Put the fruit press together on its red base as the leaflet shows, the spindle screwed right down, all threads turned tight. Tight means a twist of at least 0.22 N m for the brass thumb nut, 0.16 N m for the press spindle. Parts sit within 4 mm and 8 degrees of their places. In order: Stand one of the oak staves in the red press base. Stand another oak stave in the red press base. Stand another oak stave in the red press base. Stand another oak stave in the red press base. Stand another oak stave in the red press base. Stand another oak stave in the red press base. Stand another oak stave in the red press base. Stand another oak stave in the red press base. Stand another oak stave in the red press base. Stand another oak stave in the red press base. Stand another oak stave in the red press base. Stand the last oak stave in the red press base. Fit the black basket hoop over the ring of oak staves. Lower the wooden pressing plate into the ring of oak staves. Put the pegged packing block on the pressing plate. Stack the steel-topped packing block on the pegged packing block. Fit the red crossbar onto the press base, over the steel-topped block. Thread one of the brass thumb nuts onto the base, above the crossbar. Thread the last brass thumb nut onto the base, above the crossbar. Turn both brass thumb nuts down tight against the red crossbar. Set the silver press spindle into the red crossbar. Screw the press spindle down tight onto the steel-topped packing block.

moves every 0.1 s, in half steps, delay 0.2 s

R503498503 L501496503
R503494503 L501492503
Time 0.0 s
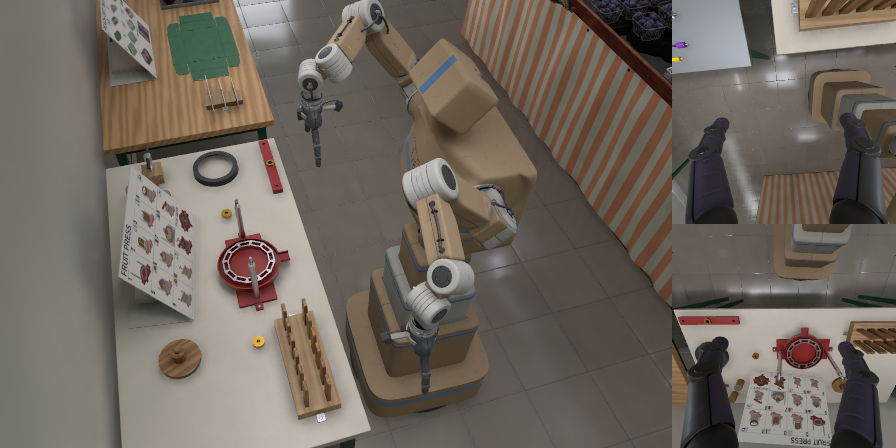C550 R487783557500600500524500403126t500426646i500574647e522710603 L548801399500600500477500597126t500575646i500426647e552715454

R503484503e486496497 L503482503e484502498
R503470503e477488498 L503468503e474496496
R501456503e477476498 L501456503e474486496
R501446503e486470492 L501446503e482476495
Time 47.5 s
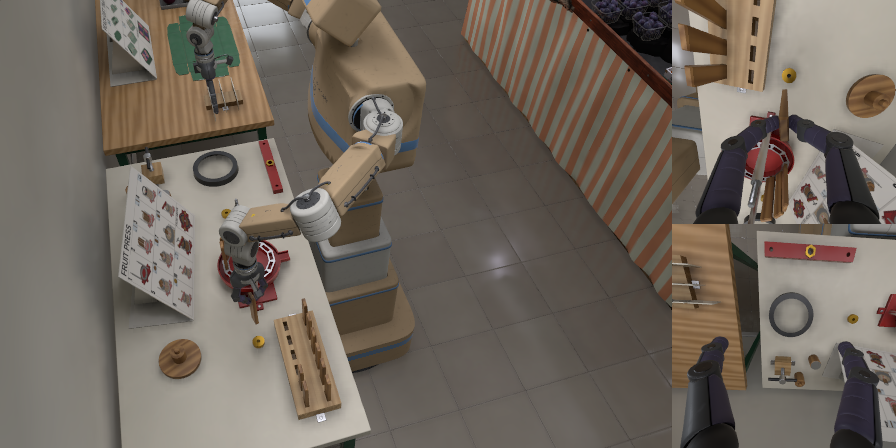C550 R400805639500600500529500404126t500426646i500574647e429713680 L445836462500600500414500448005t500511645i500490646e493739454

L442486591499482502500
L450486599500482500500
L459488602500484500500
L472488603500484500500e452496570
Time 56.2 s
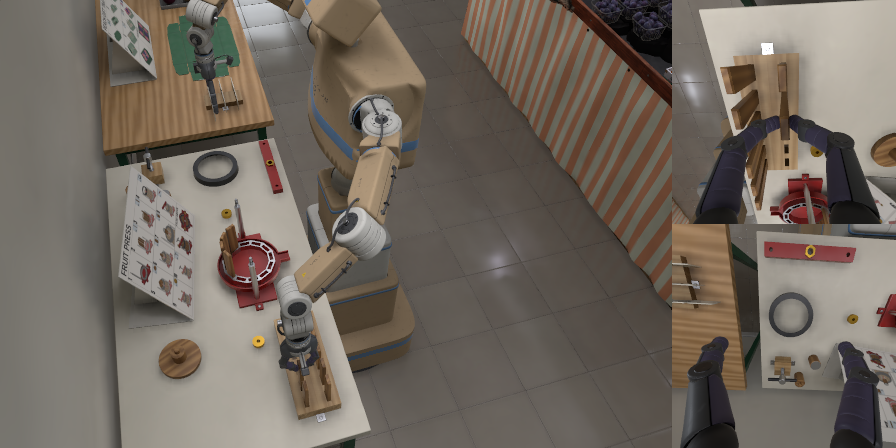C550 R400805639500600500529500404126t500426646i500574647e429713680 L481844416500600500404500472005t500512645i500491646e516744444

L426490577500472500500
L421494583500468500500
L420494585500468500500
L420492585500468500500
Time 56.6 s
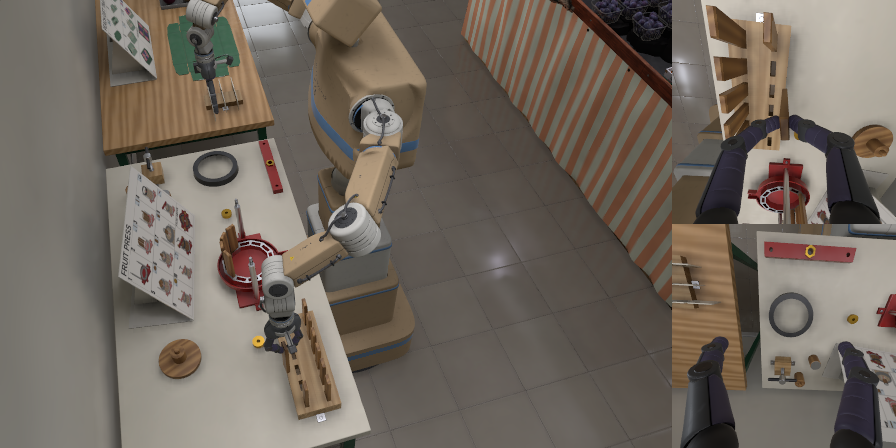C550 R400805639500600500529500404126t500426646i500574647e429713680 L469839427500600499410499457005t500512645i500491646e514741445

L420492585500468500500
L421492583500468500500
L421492583502468501500
L421492583502466501500
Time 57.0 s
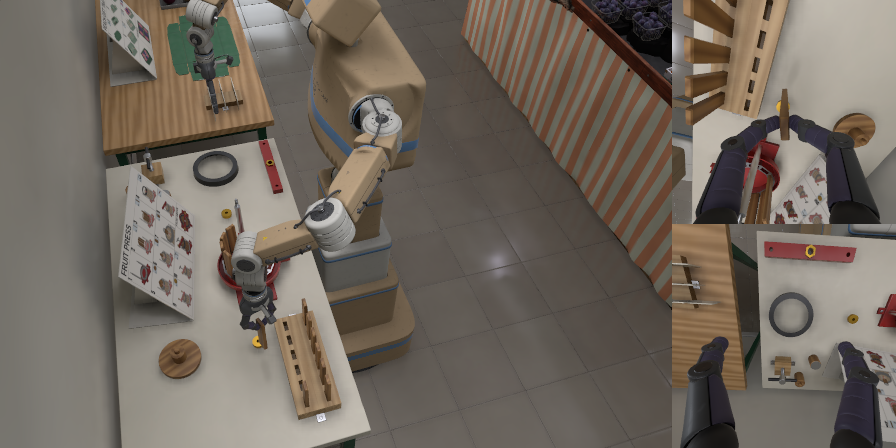C550 R400805639500600500529500404126t500426646i500574647e429713680 L451839444500600499422499437005t500512645i500491646e501742449

L424492589500466500500
L435492593500466500500
L452492599500466500500e441504559
L470492608499464502500e454498549
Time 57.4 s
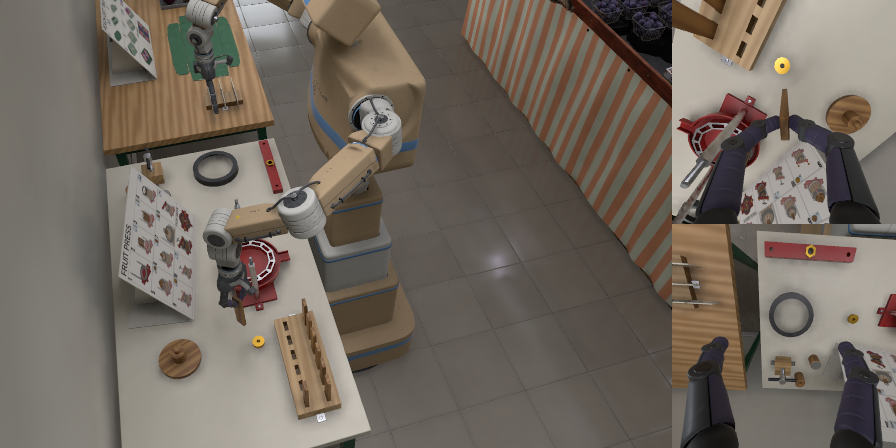C550 R400805639500600500529500404126t500426646i500574647e429713680 L436838460500600500437500422005t500512645i500491646e485745460

L492492610499466502500e464490538
L509494612500466500500e471490536
L516494604502470501500
L518498588502474501500
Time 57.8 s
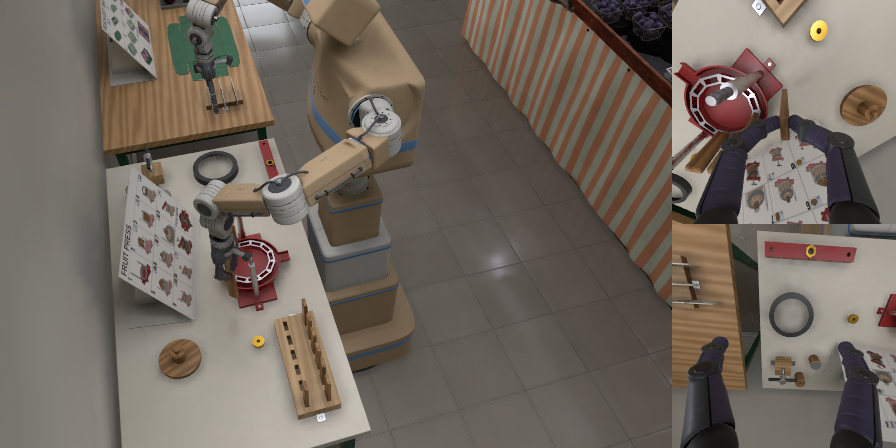C550 R400805640500600500529500404126t500426646i500574647e429713680 L429837485500600499461499408005t500512645i500491646e476744469

L514512554502484501500
L508522524501492498500
L504516506
hold
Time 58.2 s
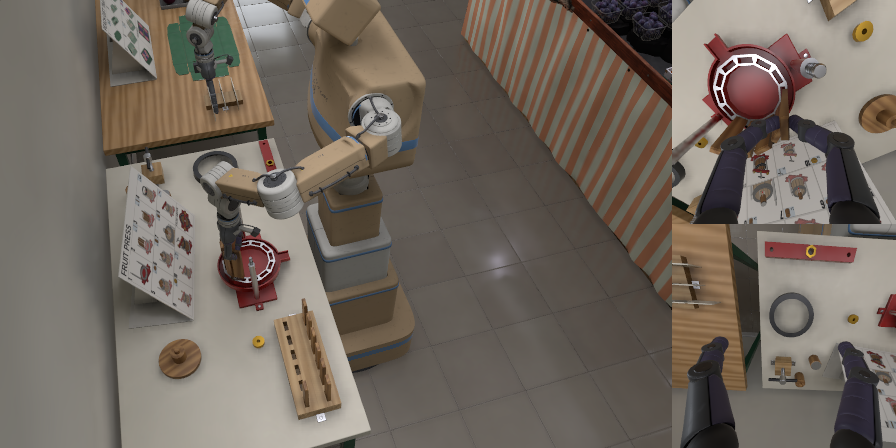C550 R400806640500600500529500404126t500426646i500574647e429713680 L431838500500600500475500403005t500512645i500491646e472746474

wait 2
L503498499
hold
L505500498502498501500
L506504496
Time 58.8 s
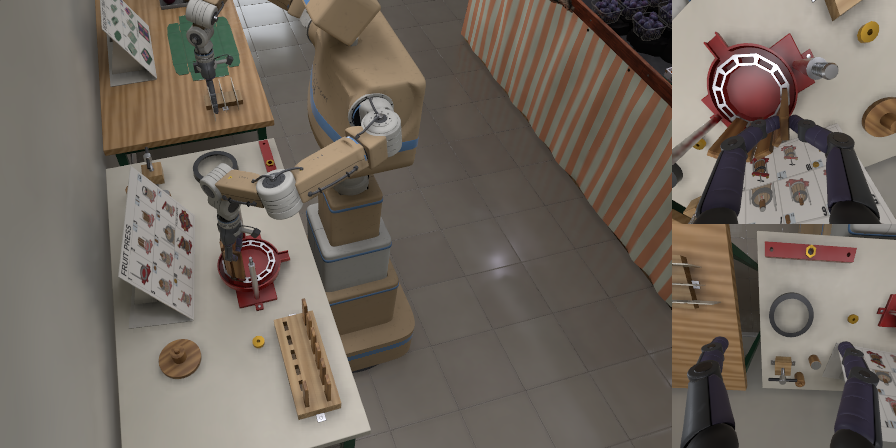C550 R400805640500600500529500404126t500426646i500574647e429713680 L431840501500600500476500403005t500512645i500491646e472747476

L504508495
L503510497
L504510500
L504510500
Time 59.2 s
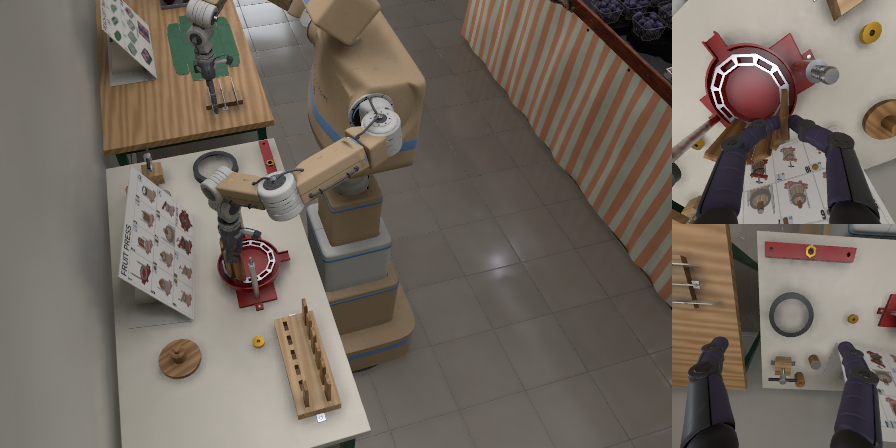C550 R400805640500600500529500404126t500426646i500574647e429713680 L431842500500600501477501403005t500512645i500491646e472748475

L503506499
hold
hold
hold
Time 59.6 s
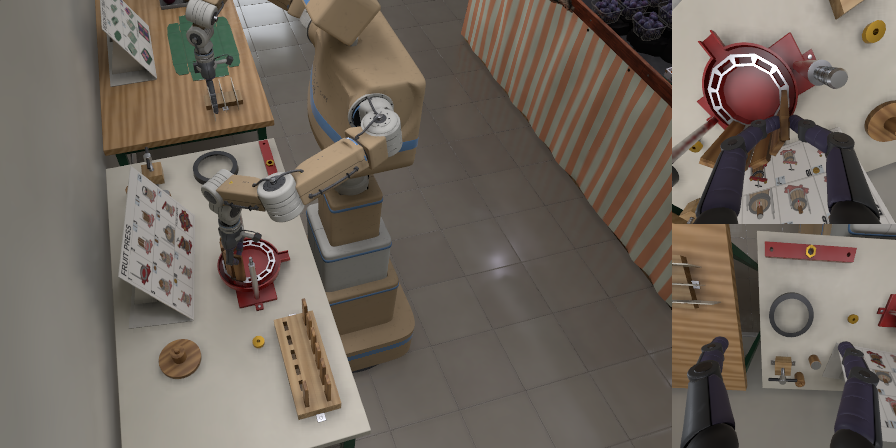C550 R400805640500600500529500404126t500426646i500574647e429713680 L431844500500600501477501403005t500512645i500491646e472749475

hold
hold
L505498498
L506498496
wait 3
L503506499
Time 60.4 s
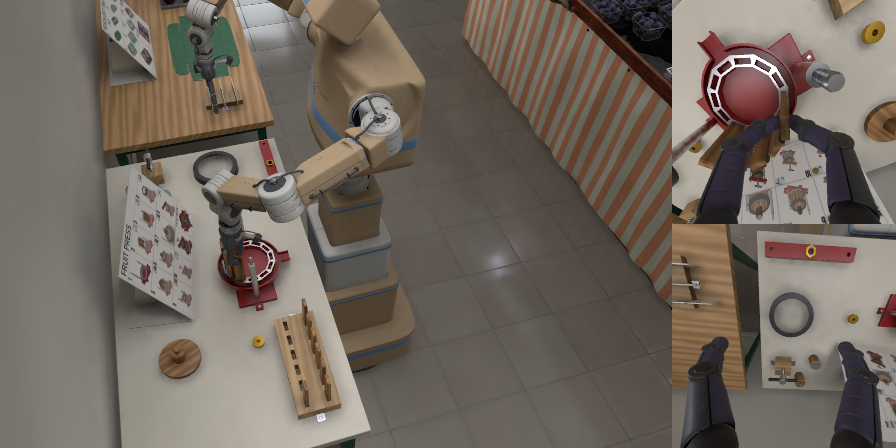C550 R400805640500600500529500404126t500426646i500574647e429713680 L432844500500600501477501403005t500512645i500491646e473749475

L503516499
L504516500
L504510500t500491496i500512495
Lt500497499i500504499
L503496499t500501500i500499500
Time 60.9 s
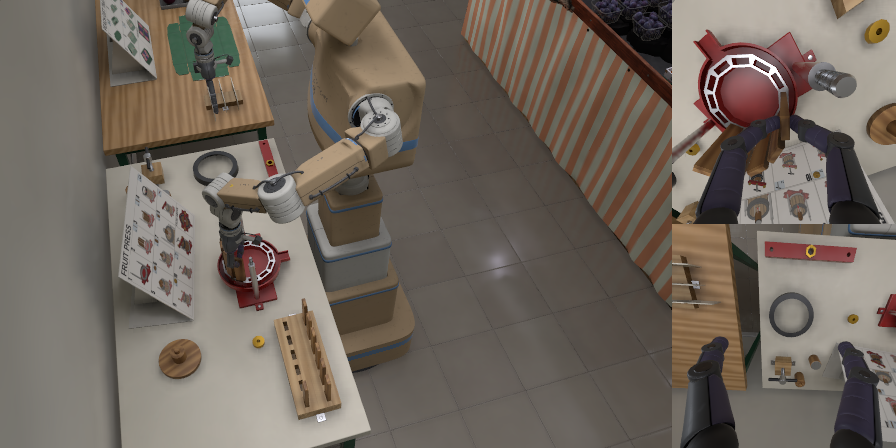C550 R400806640500600500529500404126t500426646i500574647e429713680 L432847500500600501477501403005t500512645i500491646e473751476

L503492499t500503500i500497500
L503486499t500505500i500495500
L504472500t500508500i500491500
L506460500t500505500
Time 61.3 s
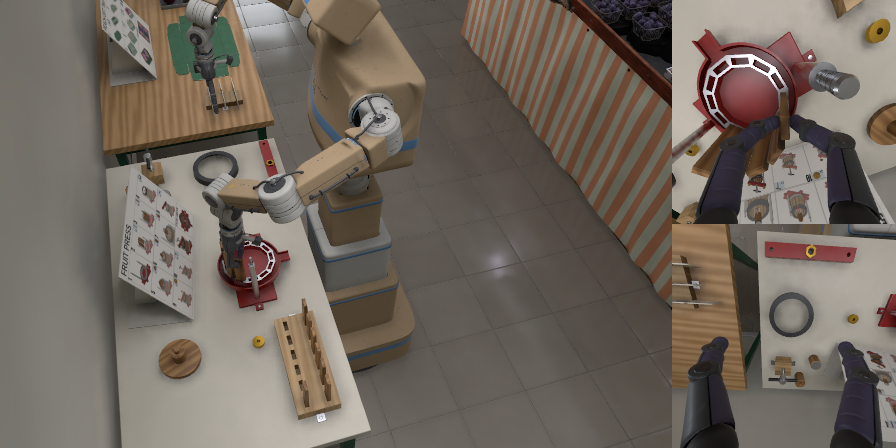C550 R400805640500600500529500404126t500426646i500574647e429713680 L432847500500600501477501403009t500514645i500489646e473751476

L520448510503506503500i500495500
L537442521504512506500e517460466
L564462535505522510500t500500501e523466462
L587488546506530513500e529490464
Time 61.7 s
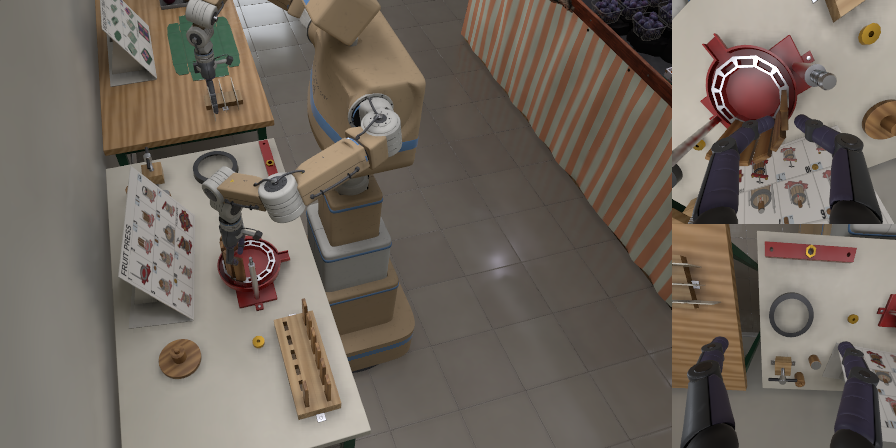C550 R400806640500600500529500404126t500426646i500574647e429713680 L433839500499600501476501403023t500520645i500481646e474747473

L596504547508534514500
L593506542508534514500
L587508525510534512500
L578508502510534512500
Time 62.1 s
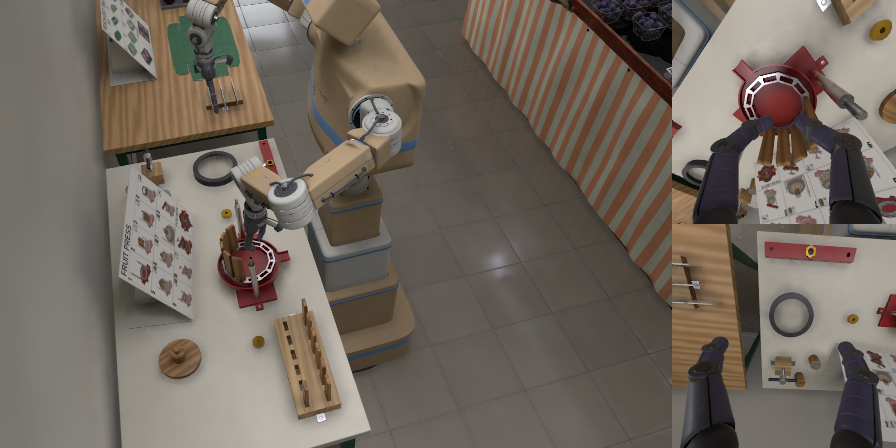C550 R400805640500600500529500404126t500426646i500574647e429713680 L448835509490599505457501410024t500520646i500480646e480744464

L567508476510534512500
L560510454513534511500
L550512429515534510500
L542512411515534510500
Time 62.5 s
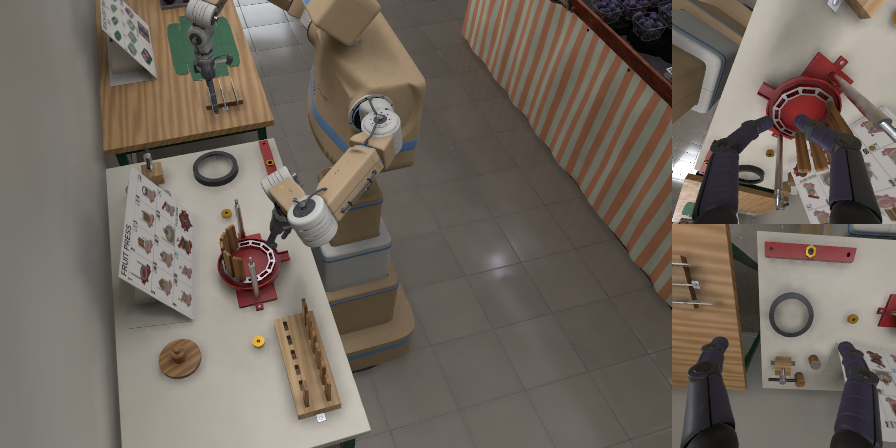C550 R400805640500600500529500404126t500426646i500574647e429713680 L464837511483597515436501423024t500520646i500480646e494748454

L538510401515534512500
L535510398513534511500
L533512397514534509500
L533512395514536509500
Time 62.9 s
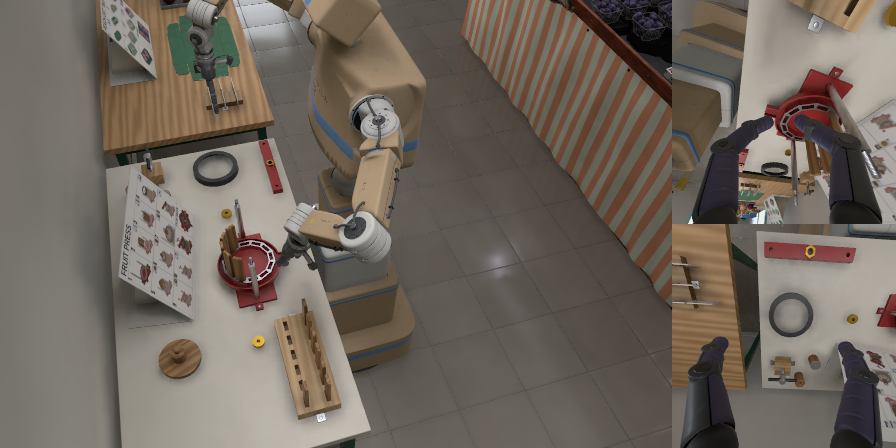C550 R400805639500600500529500404126t500426646i500574647e429713680 L473840494482594529420503441024t500520646i500480646e523747443

L531510407514532509500
L527508423512526509500
L519504443509520505500
L514502464505514504500
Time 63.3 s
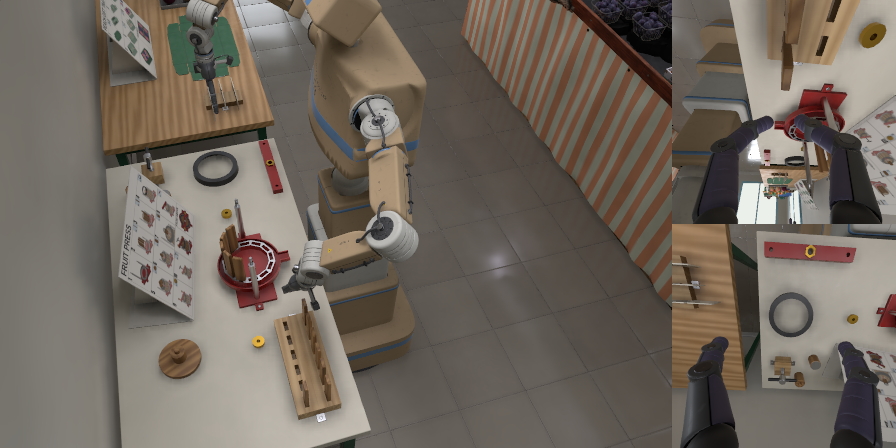C550 R400805639500600500529500404126t500426646i500574647e429713680 L479842475483590541409502459024t500520646i500480646e534744443

L506500483
L503498497
hold
hold
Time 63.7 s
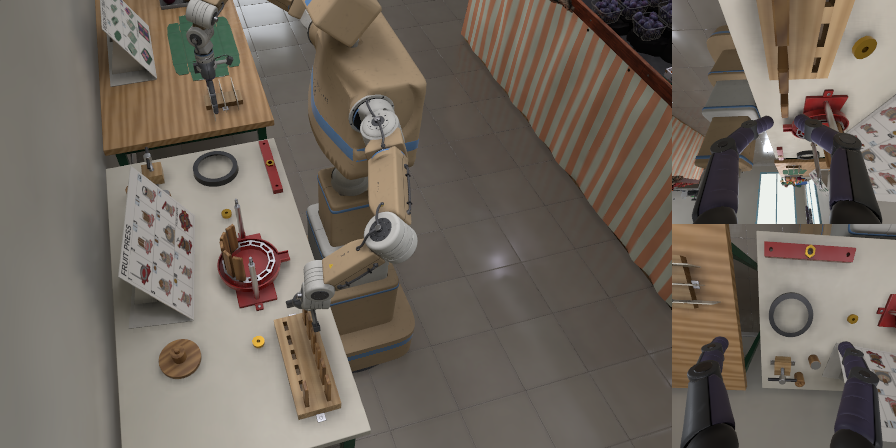C550 R400805639500600500529500404126t500426646i500574647e429713680 L483844464485586548404500471024t500520646i500480646e533745443

hold
hold
L500498504
hold
L500496504
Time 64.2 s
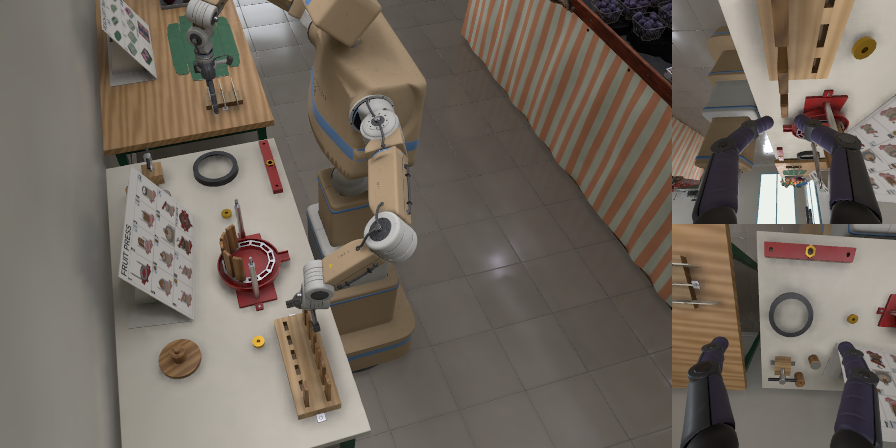C550 R400805639500600500529500404126t500426646i500574647e429713680 L483844464485586548404500471024t500520646i500480646e533745443

hold
hold
hold
L501520503
L500540504t500494500i500504501
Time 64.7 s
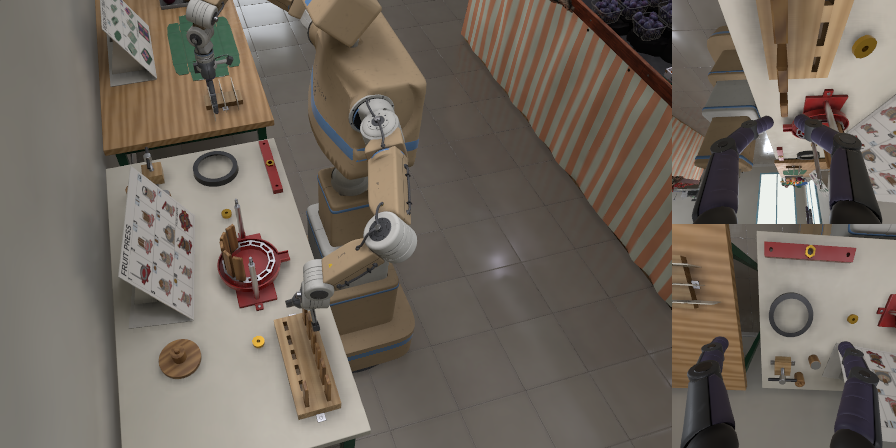C550 R400805639500600500529500404126t500426646i500574647e429713680 L482844464485586548404500471024t500520646i500480646e533745443

L500540504498502499500
L501526503t500494500i500505500
L502512501t500494500i500506500
Lt500494500i500506500
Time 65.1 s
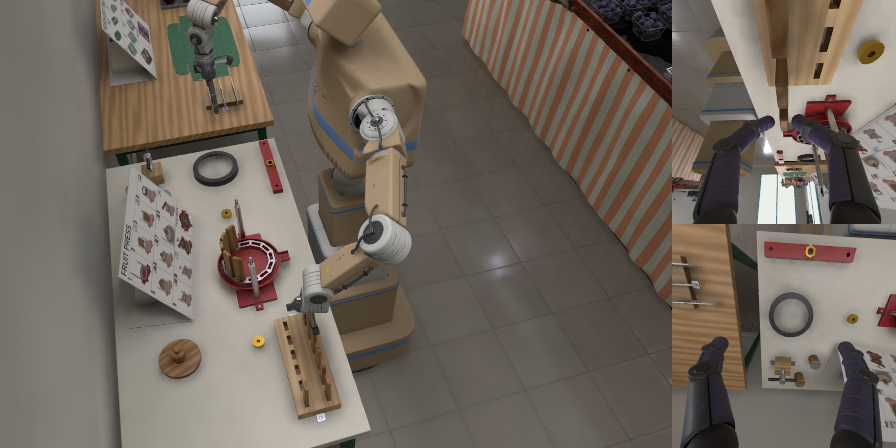C550 R400805639500600500529500404126t500426646i500574647e429713680 L482849465486586548404500471019t500517646i500481647e530748443

L502500501t500494500i500506500
Lt500498499i500504499
L501500503t500493497i500511495
L503498503t500489494i500518491
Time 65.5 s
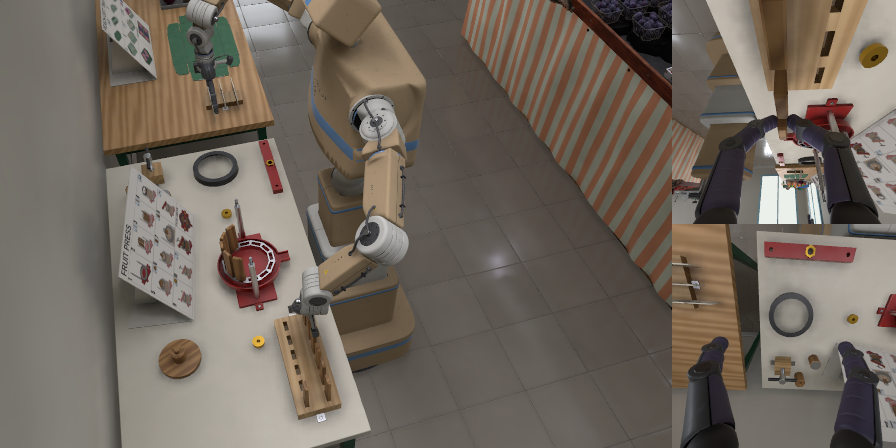C550 R400805639500600500529500404126t500426646i500574647e429713680 L482852464486587548404500472007t500510647i500487648e529749443

L503484503t500487493i500520490
L502466501t500486494
L501442503t500487494i500520491
L499430504500496500500
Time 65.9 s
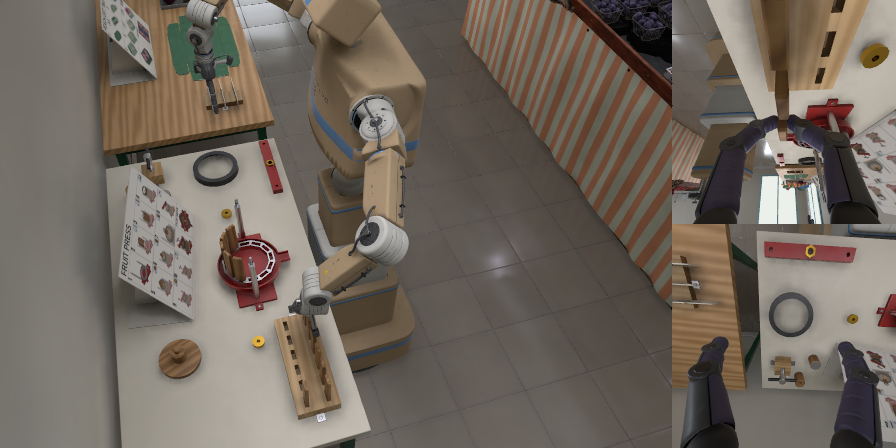C550 R400805639500600500529500404126t500426646i500574647e429713680 L482852464486587548404500472005t500509646i500488647e529749443

L487448512502484501500
L473472522502470501500
L464490527500462500500
L463490529500460500500
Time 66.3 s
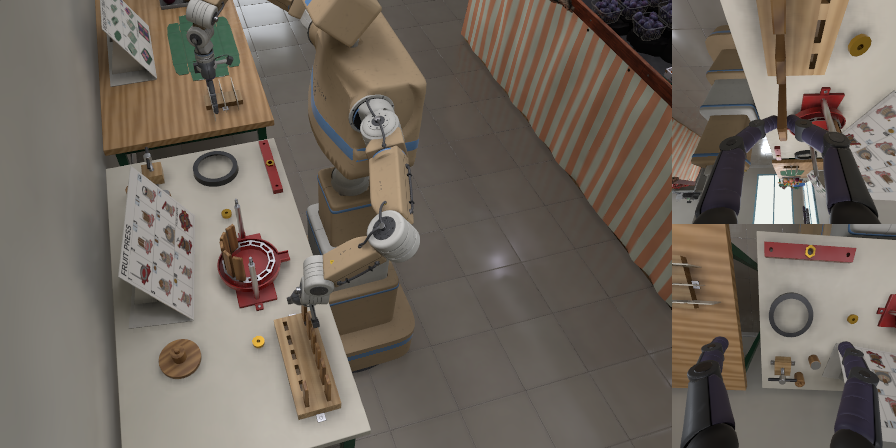C550 R400805639500600500529500404126t500426646i500574647e429713680 L481840465483587547406500467004t500509646i500488647e535744443

L463490529500460500500
L465490530500460500500
L465490530499460502500
L469490531501460503500
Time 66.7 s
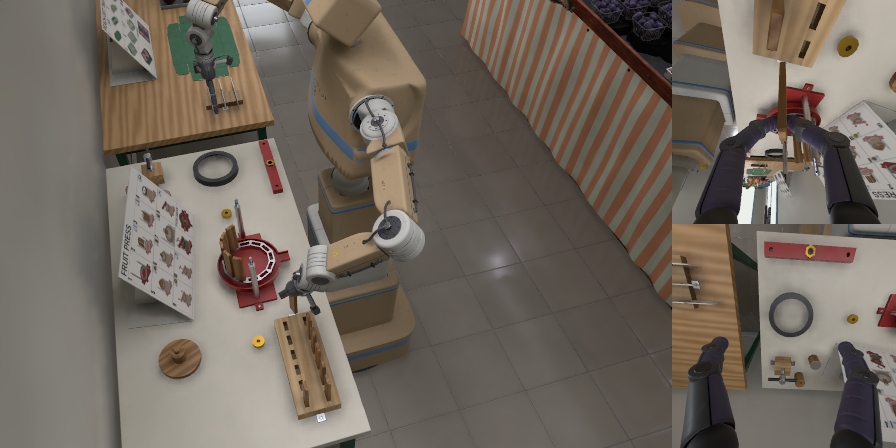C550 R400805639500600500529500404126t500426646i500574647e429713680 L473839470472587541418500442004t500509646i500488647e538744443

L472490534502460501500
L474490535500460500500e481502499
L475490538499460502500
L477490538499460502500
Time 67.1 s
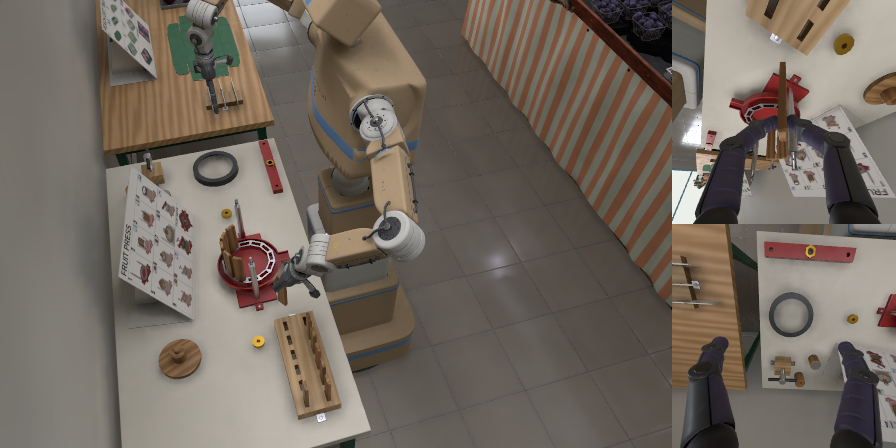C550 R400805639500600500529500404126t500426646i500574647e429713680 L465837476461587531438500421004t500509646i500488647e537744443

L482490540500460500500
L484490541500462500500
L486490544500462500500
L487492546500460500500
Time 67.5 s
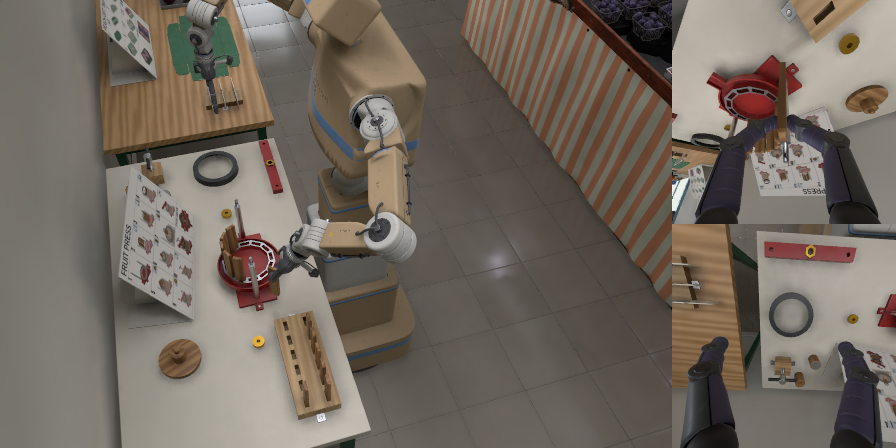C550 R400805639500600500529500404126t500426646i500574647e428713680 L460836484453587518464500407004t500509646i500488647e532746443

L490492548500460500500
L492492548500460500500e396516527
L492492544500462500500e375508542
L491492541498464499500e352504562
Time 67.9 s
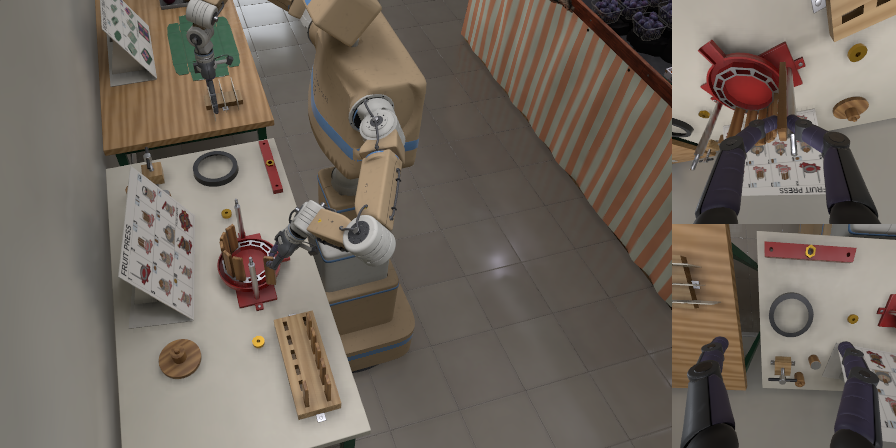C550 R400805639500600500529500404126t500426646i500574647e428713680 L457835493450587504492500400004t500509646i500488647e520751445

L482498536498466499500e351502582
L467506530498466499500e367496591
L458516514498476499500e423496563
L456522498498488499500
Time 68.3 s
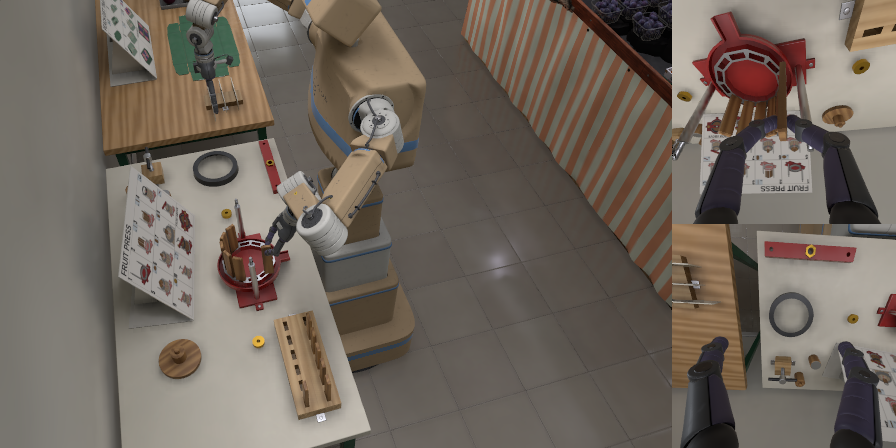C550 R400805639500600500529500404126t500426646i500574647e429713680 L455834501450587494514501401004t500509646i500488647e493752456

L460524487
L467520485
L480512490
L493504497
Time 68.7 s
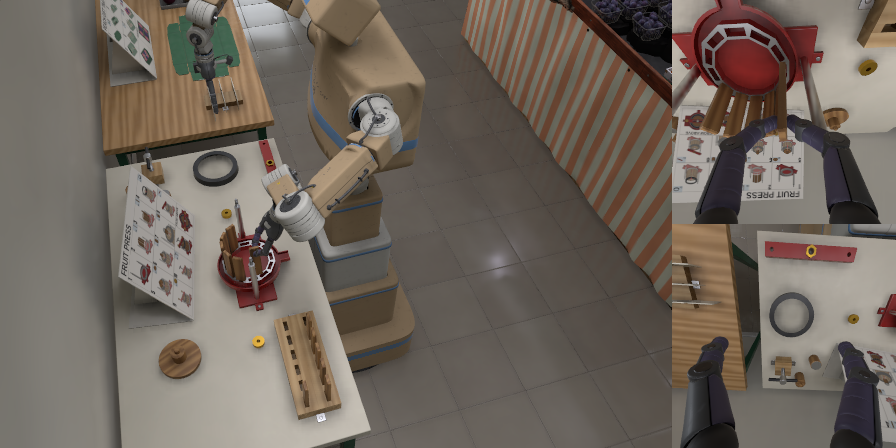C550 R400806640500600500529500404126t500426646i500574647e429713680 L445838502452587486528500404004t500509646i500488647e484753463

hold
hold
hold
hold
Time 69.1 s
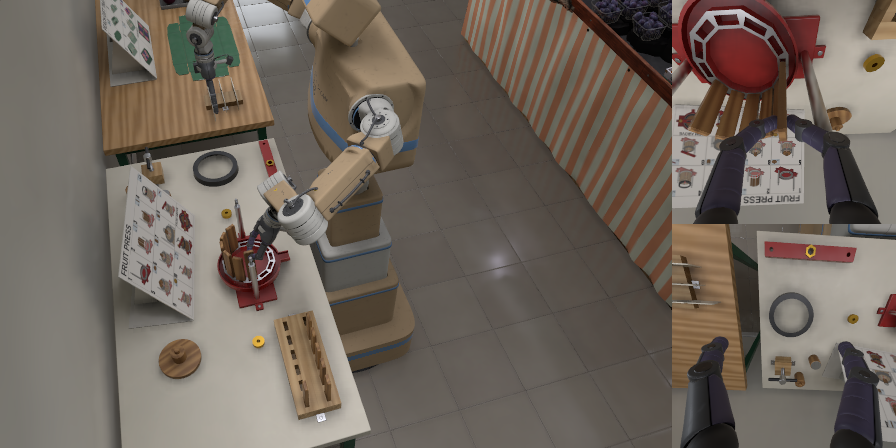C550 R400805640500600500529500404126t500426646i500574647e429713680 L442840501452587486528500404004t500509646i500488647e485754462

L504496500
L505496498
hold
hold
L504500500502500501500
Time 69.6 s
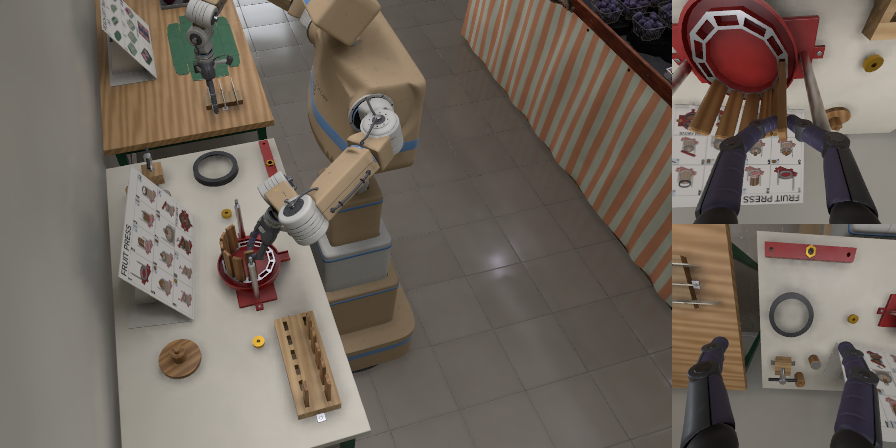C550 R400805640500600500529500404126t500426646i500574647e429713680 L442840501452587486528500404004t500509646i500488647e486754462

L505502498503498503500
L505506498
L503510499
L502512501
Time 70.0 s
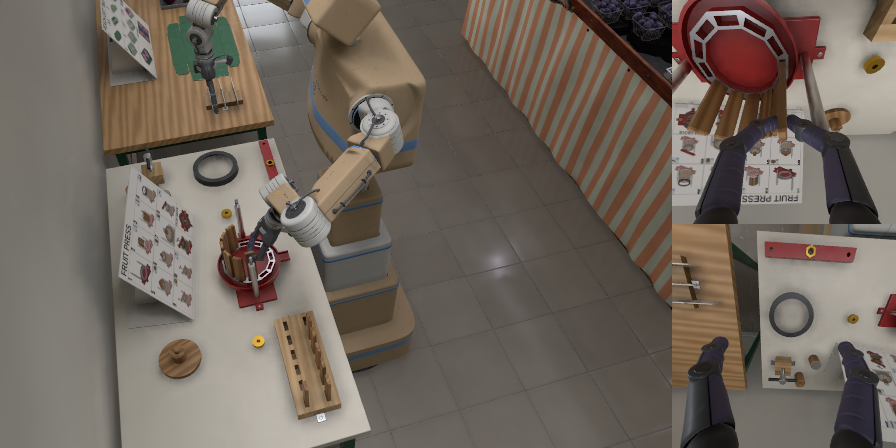C550 R400805640500600500529500404126t500426646i500574647e429713680 L442841500451586487529501404004t500509646i500488647e487754461

L502510501
L503506499
hold
hold
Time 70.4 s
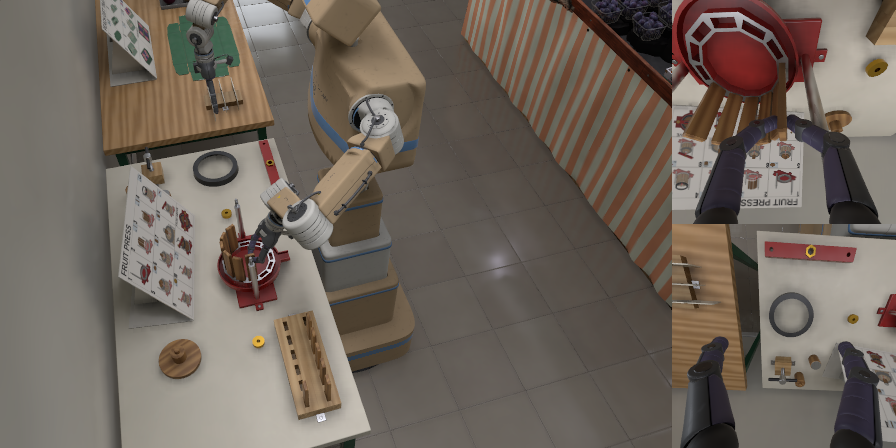C550 R400805639500600500529500404126t500426646i500574647e429713680 L442844500451586487529501404004t500509646i500488647e488756461

hold
L504504501
L502512501
L502514501
L502510501t500490496i500515493
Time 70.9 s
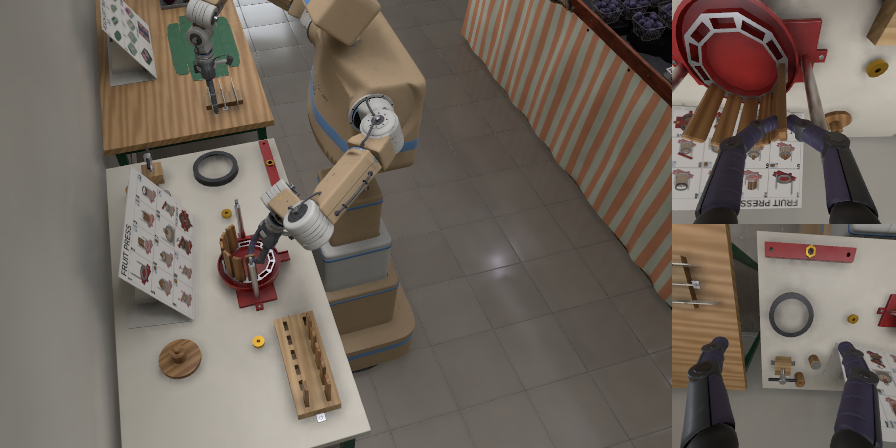C550 R400805639500600500529500404126t500426646i500574647e429713680 L442844500451586487529502404004t500509646i500488647e489757460

L504502501t500497499i500505498
L504496501t500501500i500499500
L506492500t500503500i500497500
L508486501t500505500i500495500
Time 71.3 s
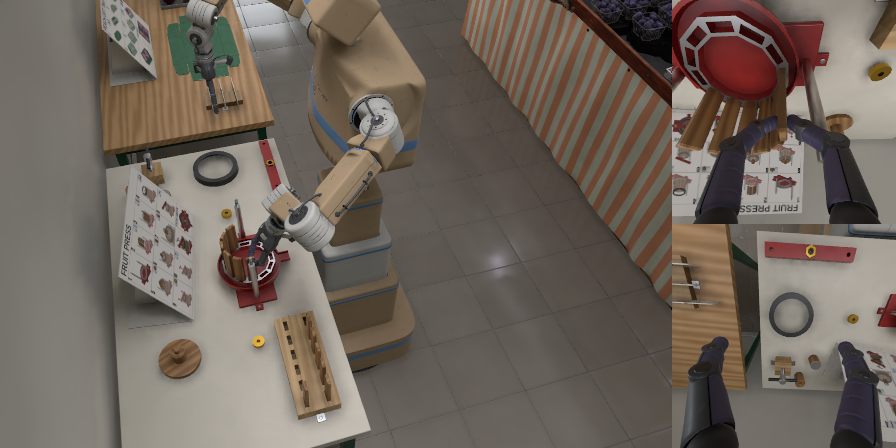C550 R400805639500600500529500404126t500426646i500574647e429713680 L442847500451586487529501404005t500510646i500488647e489758461

L514476503t500507500i500495500
L519464505t500505500i500498500
L529450509e479476505
L536444507500502500500t500503500i500498500e476466506
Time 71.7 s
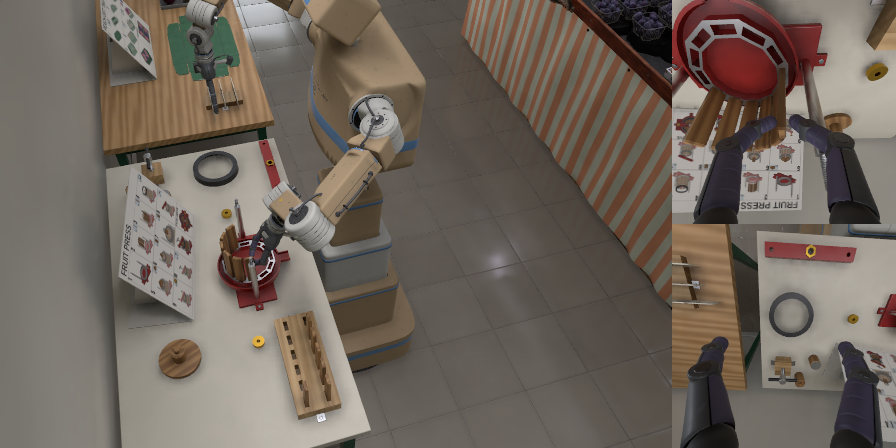C550 R400805639500600500529500404126t500426646i500574647e429713680 L443845501451586487529502404013t500514646i500484647e489757460

L535460492499512497500e518476475
L535484475499524497500e581488439
L536500462500532500500
L536502456500536500500
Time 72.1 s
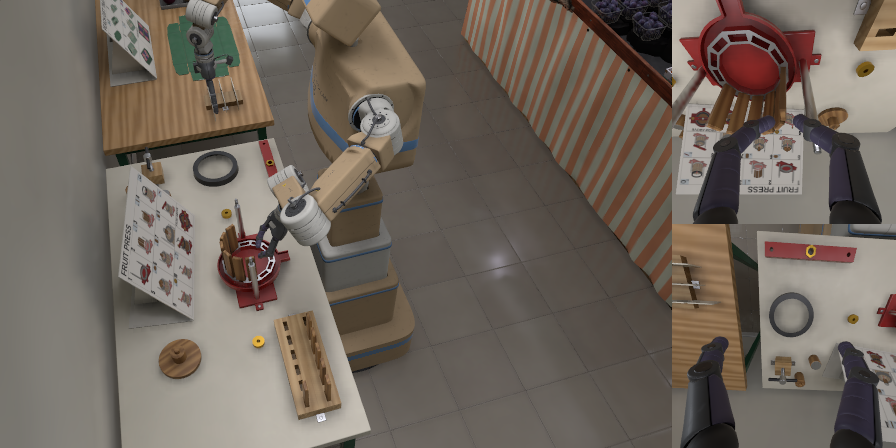C550 R400806640500600500529500404126t500426646i500574647e429713680 L449835502451586488527502404021t500519646i500482647e489752459

L530502454499538502500
L527504457499540502500
L529504458499540502500
L529504458501538503500
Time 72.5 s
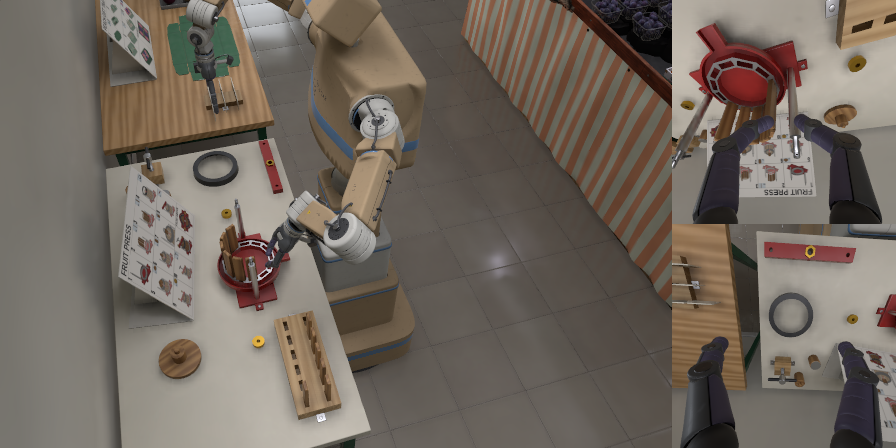C550 R400805639500600500529500404126t500426646i500574647e429713680 L457836493451587500501501400023t500520646i500480647e515751446

L532506456501538503500
L531506458500538500500
L531506458500540500500
L531506458500538500500
